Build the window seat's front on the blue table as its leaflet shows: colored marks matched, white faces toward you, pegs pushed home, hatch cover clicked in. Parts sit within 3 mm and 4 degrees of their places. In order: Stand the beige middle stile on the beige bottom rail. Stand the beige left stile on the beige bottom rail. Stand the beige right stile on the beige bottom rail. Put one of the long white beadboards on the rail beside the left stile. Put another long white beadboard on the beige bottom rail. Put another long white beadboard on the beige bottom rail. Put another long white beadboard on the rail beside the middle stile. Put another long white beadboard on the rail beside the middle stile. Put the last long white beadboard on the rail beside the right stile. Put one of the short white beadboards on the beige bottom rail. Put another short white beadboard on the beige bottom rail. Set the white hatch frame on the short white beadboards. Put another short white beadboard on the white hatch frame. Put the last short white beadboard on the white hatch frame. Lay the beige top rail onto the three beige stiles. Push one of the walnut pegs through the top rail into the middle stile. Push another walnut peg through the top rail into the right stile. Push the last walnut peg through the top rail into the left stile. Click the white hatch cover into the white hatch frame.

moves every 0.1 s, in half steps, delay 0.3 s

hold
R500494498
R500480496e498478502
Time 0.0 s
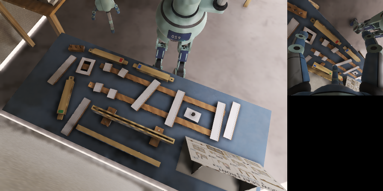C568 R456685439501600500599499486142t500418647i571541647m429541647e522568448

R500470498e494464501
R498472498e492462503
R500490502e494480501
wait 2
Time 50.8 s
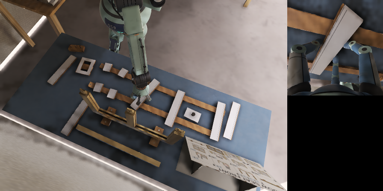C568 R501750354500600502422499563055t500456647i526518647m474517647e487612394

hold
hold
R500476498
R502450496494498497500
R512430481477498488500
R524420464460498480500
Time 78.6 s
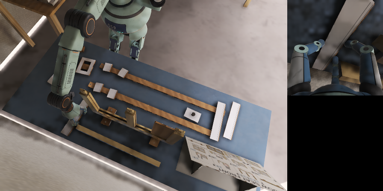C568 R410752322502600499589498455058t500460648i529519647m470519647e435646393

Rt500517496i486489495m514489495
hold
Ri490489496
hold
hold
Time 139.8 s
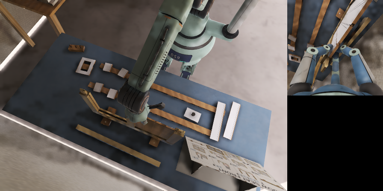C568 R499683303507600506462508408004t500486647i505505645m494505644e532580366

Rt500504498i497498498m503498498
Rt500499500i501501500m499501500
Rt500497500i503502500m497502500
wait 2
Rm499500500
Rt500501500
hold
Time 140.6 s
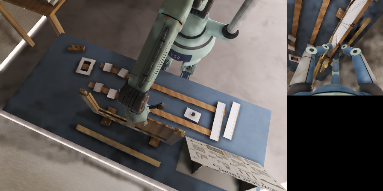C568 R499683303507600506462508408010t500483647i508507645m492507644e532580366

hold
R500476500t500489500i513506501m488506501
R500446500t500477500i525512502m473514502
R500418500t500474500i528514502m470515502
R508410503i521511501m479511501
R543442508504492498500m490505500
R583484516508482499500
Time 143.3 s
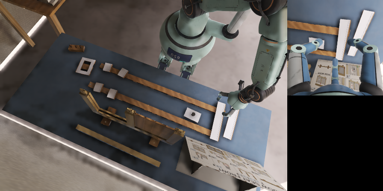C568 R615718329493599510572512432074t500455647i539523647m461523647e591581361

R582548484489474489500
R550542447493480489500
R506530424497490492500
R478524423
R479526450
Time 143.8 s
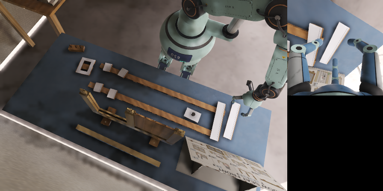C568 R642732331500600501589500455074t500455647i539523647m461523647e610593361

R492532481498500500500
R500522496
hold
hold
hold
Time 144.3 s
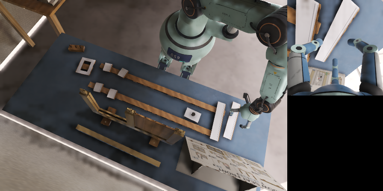C568 R640741318503600500591498458074t500455647i539523647m461523647e608603353

R498516498
R494532495498500502500
R494540495
R496542498
R498534500
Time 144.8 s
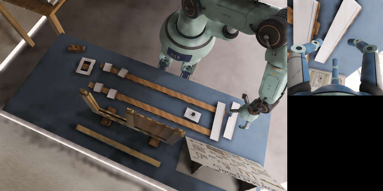C568 R640743318502600500591498458074t500455647i539523647m461523647e609605353

R500524498
R500512500
hold
Rt500499500
hold
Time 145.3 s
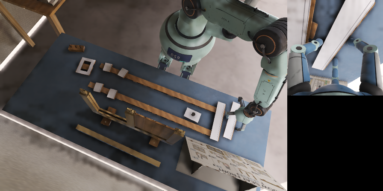C568 R639752317502600499591498458074t500455647i539523647m461523647e610613350

Rt500506500i495496500m505497500
Rt500512500i490493500m510494500
Rt500512500i489493500m510494500
Rt500502500i489493500m510494500
Rt500504499i497497499m502498500
Rt500509497i492494496m507495497
Rt500516496i487491494m512492495
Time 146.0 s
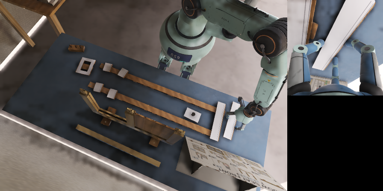C568 R639752318502600499591498458061t500460647i532519647m468520647e610613350

R500504500t500517495i486490494m514490494
Rt500516496
hold
Rm509490496
hold
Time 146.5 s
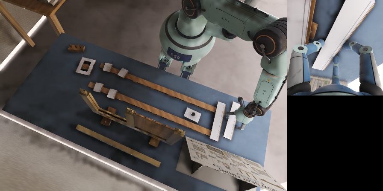C568 R639752318502600499591498458052t500460647i524518645m475519645e610613350

hold
R500478500
R500452500
R500424500
R494410501502506500500
R472420503510526501500
R449446507518548500500
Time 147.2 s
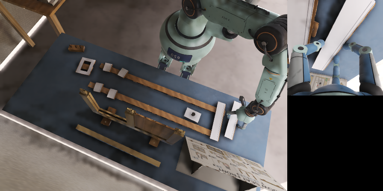C568 R639747317502600499591498458050t500461647i523519645m476519645e610609351

R437466506522560500500
R433480507524562500500
R433488507524562498500
R435488508524562498500
R437488508524562498500
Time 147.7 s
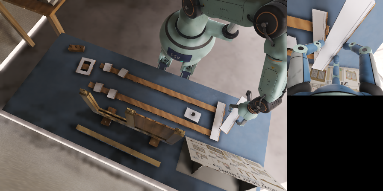C568 R630729319503600508573504432050t500461647i523519645m476519645e600595354

R437488508526564499500
R437490508526562497500
R437490508524560496500
R439490508524558496500
R439490510527560495500
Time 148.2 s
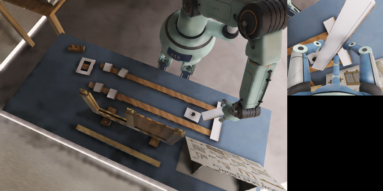C568 R612725322515595526522523405050t500461647i523519645m477519645e585593350

R439490510527562495500
R439490508527560493500
R439490510529560491500
R441490510529560491500
R441490510527558489500
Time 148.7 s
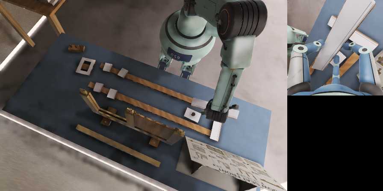C568 R596722324537587533469545417050t500461647i523519645m477519645e567593347

R443490510527558489500
R443492510527558487500
R442492512528558485500
R442492512528558483500
R442492512528558483500
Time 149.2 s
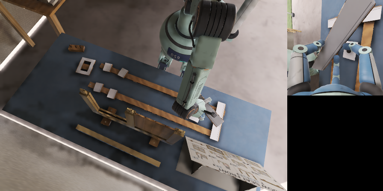C568 R581719326562574526438567460050t500461647i523519645m477519645e548595348

R444492513526556481500
R444490513526556479500
R446490515526556477500
R446492515524556476500
R444492513525556474500
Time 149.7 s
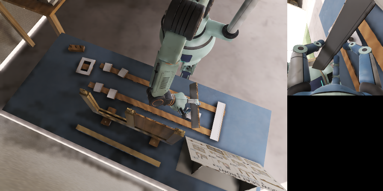C568 R566716328582557502443581516050t500461647i523519645m477519645e528598353

R444490513525556472500
R446490515521556472500
R446490515519556470500
R444492515519554468500
R442490514519554468500
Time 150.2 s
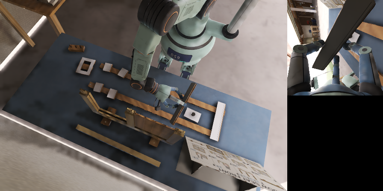C568 R550712331586541468483580558050t500461647i523519645m477519645e511602362

R442488514517556468500
R442488514513554467500
R438488514512554465500
R436488514510556463500
R432488515508556463500
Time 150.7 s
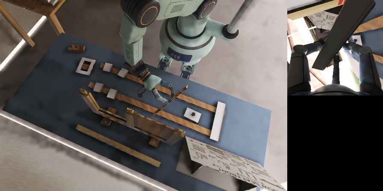C568 R534709333569527432539565565050t500461647i523519645m477519645e497605374

R428486515506556464500
R424482514501556466500
R420482516497556468500
R412482515493558467500
R402480514489560469500
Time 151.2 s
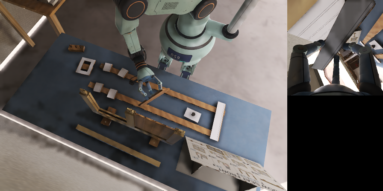C568 R515705336532517407586537536050t500461647i523519645m477519645e489608385

R395478510484558474500
R390478499480554480500
R405484464483538488500
R425492428488522495500
R447504412
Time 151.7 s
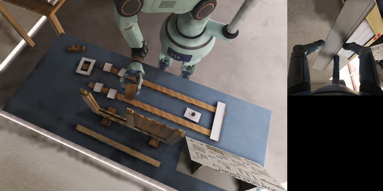C568 R487700340482507402598508483050t500461647i523519645m477519645e486610389

R464518418498504500500
R478526441
R487528465
R496518481
hold
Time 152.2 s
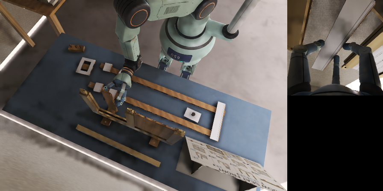C568 R467699324464500407593500464050t500461647i523519645m477519645e492613377

hold
hold
R506506497502494500500
R510510497502488500500
R506512501500490500500
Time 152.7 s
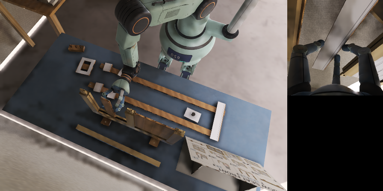C568 R466703319464500407593500464045t500461647i518518644m481519644e492616374

R502514500
R500516500
R500514500
R500508500
hold
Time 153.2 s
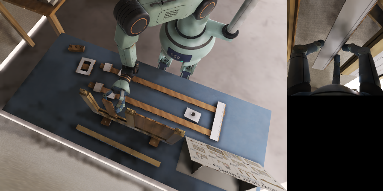C568 R467706319469500405595500469045t500461647i518518644m481519644e491619375

hold
Rt500493500i504502500m496502500
Rt500488500i505503500m495503500
Rt500487501
Rt500489500i507503501m493503501
Rt500498500i510501502m490502502
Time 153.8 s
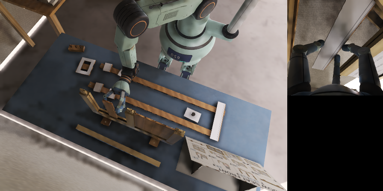C568 R467708319469501405595500469046t500460647i518518644m481519644e490621375

Rt500503499i511500502m489500502
Ri510501502m489501502
Rt500503500i510502501m490502501
Ri509503500m492503500
Ri507503500m494502500
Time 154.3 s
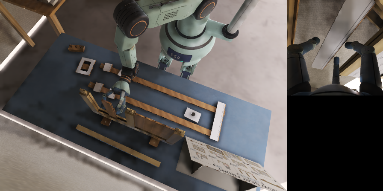C568 R467708319469501405595500469068t500448647i530521645m469522646e490621375

Ri504502500m497501500
hold
hold
R505500515
R511500531
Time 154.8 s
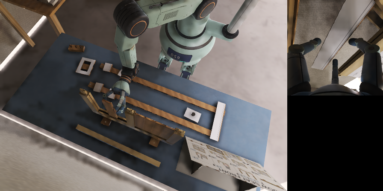C568 R467708319469501405595500469081t500451647i542524646m458524646e490621375

R514500544
R515500548
R514500540
R509502527
R505502515
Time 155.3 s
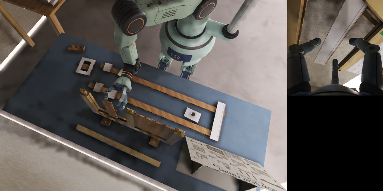C568 R470708326469501405595500469081t500451647i542524646m458524646e488621378

hold
hold
hold
R510500523t500512500i490494500m510494500
R521500550500498500500
R529496573500496504500t500512500i490494500m510494500
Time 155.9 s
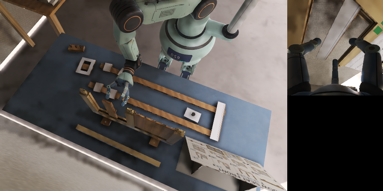C568 R471708331469501405595500469081t500451647i542524646m458524646e486621382

R534490584499492512500t500512500i490494500m510494500
R524476563497480530500t500512500i490494500m510494500
R507464531495470546500t500511500i490494500m510494500
R495462506497464554500t500506500i496498500m505498500
R491462493496464558500t500503500i496498500m504498500
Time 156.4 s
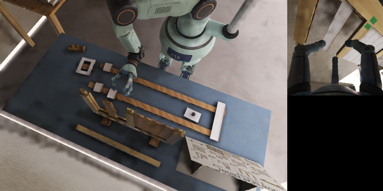C568 R477707346472499404596504472055t500465647i531518646m469518647e480623393

R487462485496464558500t500507498i492495497m508496497
R486462480496466558500t500501500i498498500m502499500
R486464480496466558500t500499500
R486466480496466556500
R486464479496466558500i501501501
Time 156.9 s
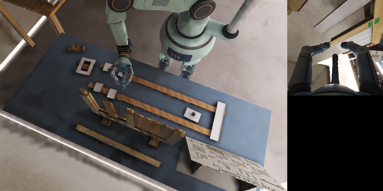C568 R478696348506489401587550500032t500477647i521512646m479512646e478616403

R488464481494468558500
R488466481494468556500
R488466479494466556500
R490464479494466556500
R490466481494466556500
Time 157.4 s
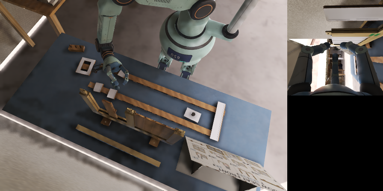C568 R475687343541498409543588518032t500476647i521512647m480512647e482607401

R490466481494464556500
R490464479495464554500
R490464479495464554500
R490464479495462554500
R492462477495460554500
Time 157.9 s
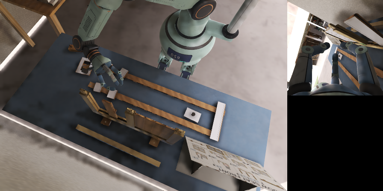C568 R473678338564523427485597517032t500476647i521512647m480512647e488598397

R492464477495460552500
R492462479495460550500
R492460477495458552500
R492462477497456550500
R492462477497454548500
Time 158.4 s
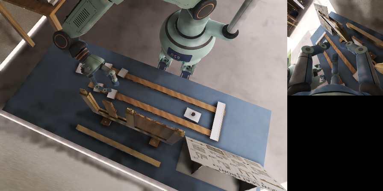C568 R471669333568553450437577496032t500476647i521512647m480512647e497590391

R492460475497454548500
R494460475499452548500
R494460477500452544500
R492460477500452544500
R494464477504450543500
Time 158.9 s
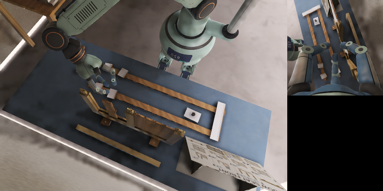C568 R468659327552581473417540461032t500476647i521512647m480512647e507582386

R494468475506448543500
R494478475506450541500
R492492477506452537500
R494534481507462529500
R495574485504472520500
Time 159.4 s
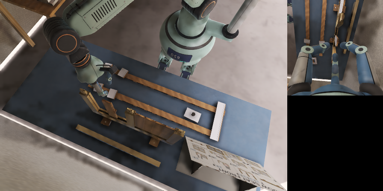C568 R465650321523597492436509424032t500476647i521512647m480512647e517577381

R499592494501486510500
R500592498
R500570500
R500544500
R500524502
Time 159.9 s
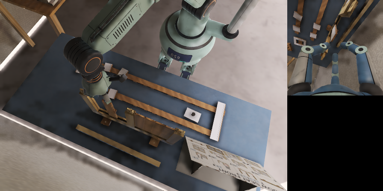C568 R463662317501600500462500407032t500476647i521512647m480512647e521576377

hold
hold
hold
R500522500502502500500
R500544500
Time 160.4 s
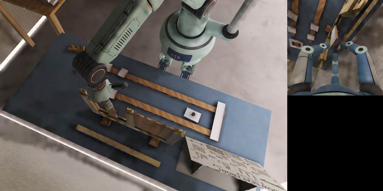C568 R463673317500600500462500408032t500476647i521512647m480512647e520579375

R498548500502502500500
R500540502
R500522500
hold
R500500500
